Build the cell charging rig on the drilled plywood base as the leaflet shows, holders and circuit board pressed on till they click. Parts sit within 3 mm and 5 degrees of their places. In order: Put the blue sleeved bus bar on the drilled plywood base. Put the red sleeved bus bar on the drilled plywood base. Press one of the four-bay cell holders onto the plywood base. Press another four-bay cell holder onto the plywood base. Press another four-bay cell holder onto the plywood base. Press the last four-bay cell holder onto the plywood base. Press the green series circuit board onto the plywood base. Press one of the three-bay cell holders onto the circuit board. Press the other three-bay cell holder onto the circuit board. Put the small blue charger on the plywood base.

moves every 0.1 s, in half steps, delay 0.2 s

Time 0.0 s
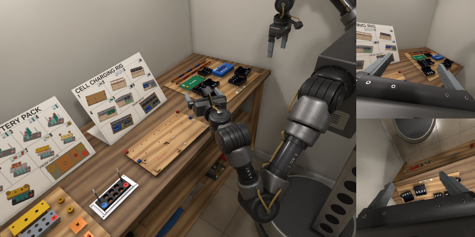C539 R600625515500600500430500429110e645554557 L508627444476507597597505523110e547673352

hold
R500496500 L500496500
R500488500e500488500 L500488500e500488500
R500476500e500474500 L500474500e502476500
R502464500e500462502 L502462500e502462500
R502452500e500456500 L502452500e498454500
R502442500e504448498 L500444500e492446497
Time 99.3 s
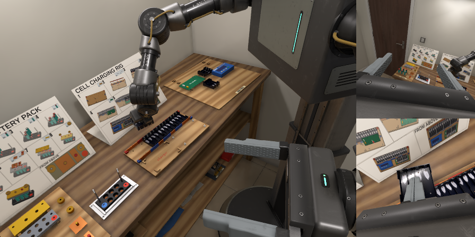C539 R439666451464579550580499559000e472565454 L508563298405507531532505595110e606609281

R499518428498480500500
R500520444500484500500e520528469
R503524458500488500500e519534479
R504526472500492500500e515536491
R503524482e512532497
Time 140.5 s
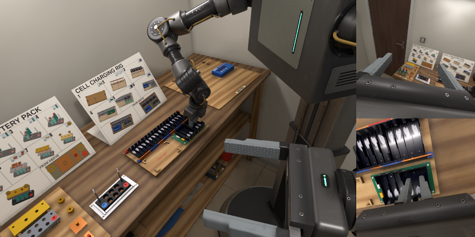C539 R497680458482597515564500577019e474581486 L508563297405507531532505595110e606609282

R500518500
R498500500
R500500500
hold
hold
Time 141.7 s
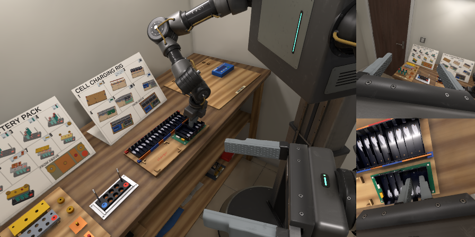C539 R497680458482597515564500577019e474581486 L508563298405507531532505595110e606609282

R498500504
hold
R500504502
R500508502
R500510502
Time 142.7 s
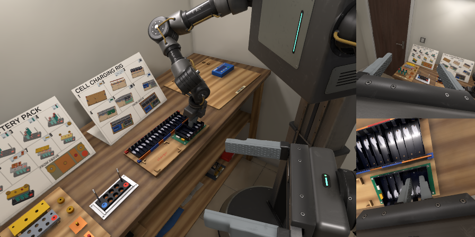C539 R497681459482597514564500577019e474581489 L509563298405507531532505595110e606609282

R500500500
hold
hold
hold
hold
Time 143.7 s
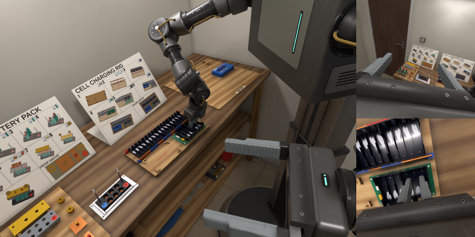C539 R497682459482597514564500577019e475582488 L508563298405507531532505595110e606609282

hold
R500488500
R500472500
R502458506500496500500
R507452518500490500500
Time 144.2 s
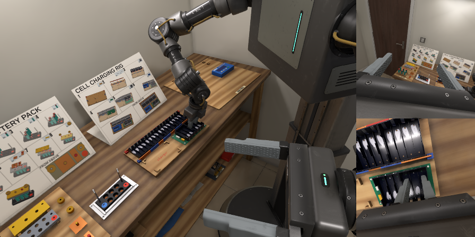C539 R497680459482597514564500577028e474580488 L508563298405507531532505595110e606609282

R517454541500482500500
R527462566500474500500
R532472586500470500500
R537480596500466500500
R539486598500466500500
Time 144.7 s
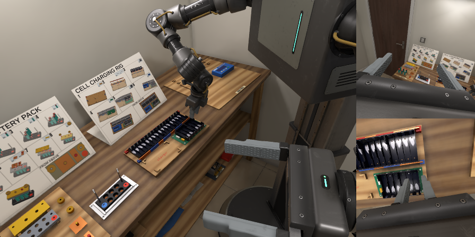C539 R500670466480597512555501584028e473575495 L508563297405507531532505595110e606609282

R541490597500468498500
R538494590500470498500
R535496580500472500500
R531494576500474502500
R527494574500476500500
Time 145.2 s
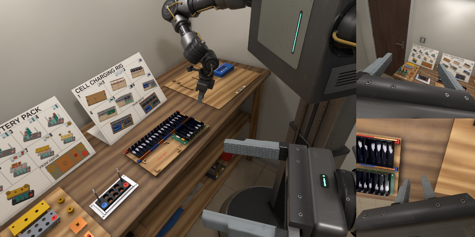C539 R509667490479598506530500596028e490573534 L508563298405507531532505595110e606609282

R525494574498476500500
R525494574498474502500
R530494586498470502500
R535494596498468502500
R537496604498466502500
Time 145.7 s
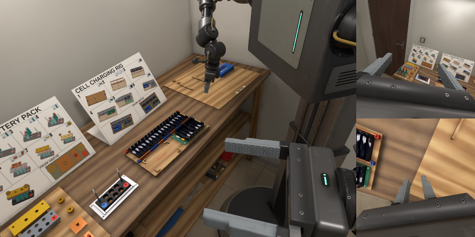C539 R517666509478598502508499600028e528562565 L508563298405507531532505595110e606609282

R539498604498466502500
R539498602498466500500
R539500604498468500500
R541500603500468500500
R541500601500468500500
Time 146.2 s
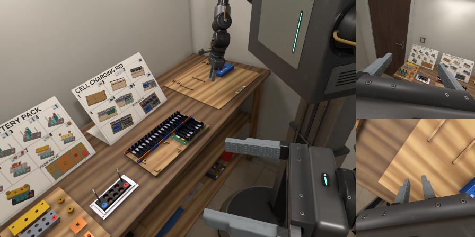C539 R526665534478597496480500598028e548543572 L508563298405507531532505595110e606609282

R543500603500466500500
R541502603500466500500e514486499
R541504603500468500500e506494500
R541504599500470500500e502508502
R538506594500470500500
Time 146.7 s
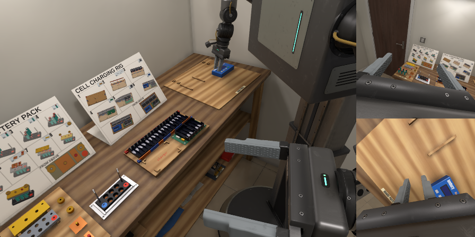C539 R537665560480597489453500588028e554534572 L508563298405507531532505595110e606609281

R532508582500474500500
R527508568502478500500e474530500
R524508557502482500500e466536498
R519510543500486500500e468536498
R512510533500488500500e476536498
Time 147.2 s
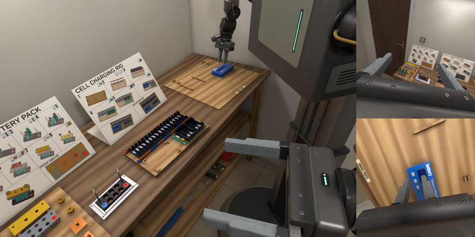C539 R546667584483597485432500573028e550540572 L508563298405507531532505595110e606609282

R508514526
R507516518500496500500
R505512508
R502504502502498500500
hold
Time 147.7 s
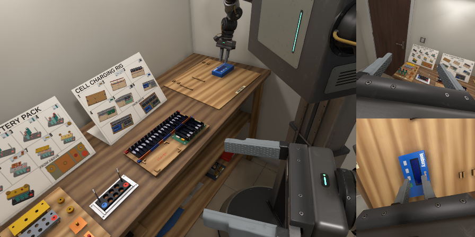C539 R549670591485597483426501568028e545549571 L508563298405507531532505595110e606609282

hold
R500500500500500500540
R498506500500500500540
R498512498500500500540
R498518496500500500540
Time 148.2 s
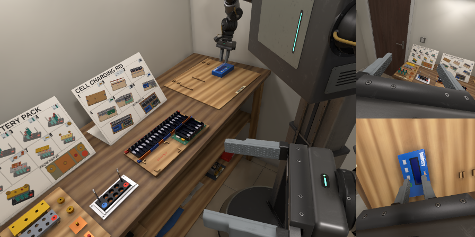C539 R549670591485597484426500567028e546548571 L508563298405507531532505595110e606609282

R498520496500500500538
R498522494
R498522496
R498522496
R498520496
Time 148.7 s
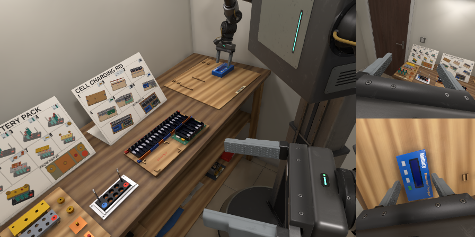C539 R548675590485597483426500567082e544553571 L508563298405507531532505595110e607609282

R496518498e504518500
R496518496
R500516498
R496514496
R498512498
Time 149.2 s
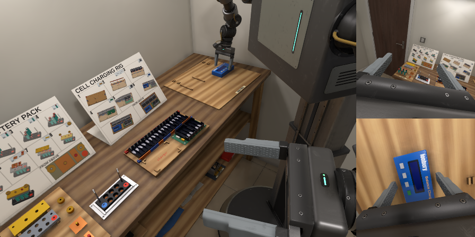C539 R547680589485597483426500567094e543559570 L508563298405507531532505595110e606609282

R498512498
R498512498
R498510498
hold
hold
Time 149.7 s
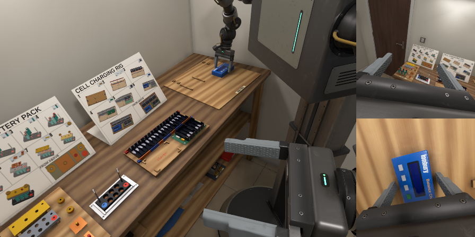C539 R547683589485597483426500567094e543562569 L508563298405507531532505595110e606609282

hold
R500500500500502500460
R500500500500502500460
R500500500500500500460
R500500500500500500460
R500500500500500500460
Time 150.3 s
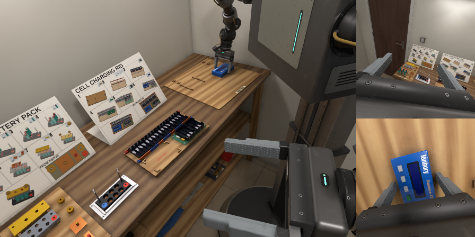C539 R547684589485597484426500568091e543562569 L508563298405507531532505595110e606609282

R500500500500500500490
R500490500500500500490
R500474500500500500490
R496456498
R487442493
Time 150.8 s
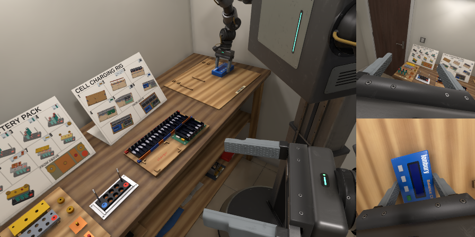C539 R547683589485597483426500568077e543562569 L508563298405507531532505595110e606609282

R469438480
R441448460
R420462439498498500500
R411472426
R410478420
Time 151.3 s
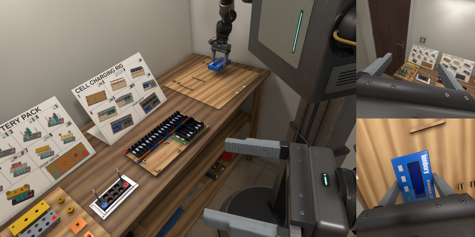C539 R536670582485597484426500568077e545542571 L508563298405507531532505595110e606609282

R412482414
R418484411500498500500
R422486407
R423490405
R425492403
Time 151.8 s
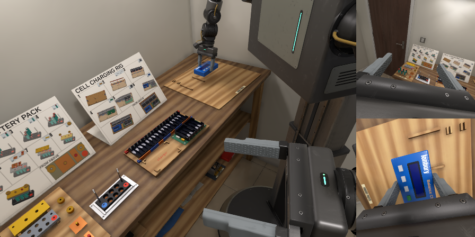C539 R517666563485597483425500567077e544537571 L508563298405507531532505595110e606609282

R429492403
R433492400
R435492400498498500500
R437492394
R441494394
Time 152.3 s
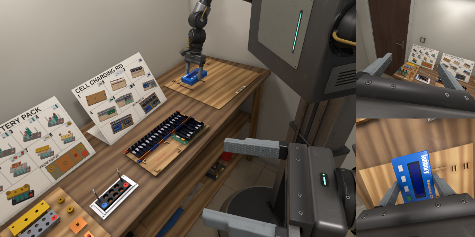C539 R499664538485597483425500567077e540544570 L508563298405507531532505595110e606609282

R443496394
R445496391
R446494389e433572462
R450494389e425568451
R452496389500498502500
